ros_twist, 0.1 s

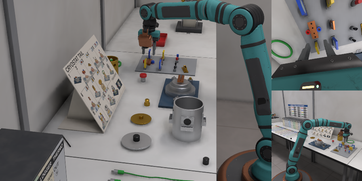R 531 -610 78, 0 1 -100, -91 42 0, 46. Camera 953 1374 827, -16 -89 -44, -99 17 1

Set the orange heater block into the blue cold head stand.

twist: {linear: {x: -0.001, y: -0.007, z: -0.053}, angular: {x: 0.00, y: 0.00, z: 0.00}}
gripper: {position: 0.046}
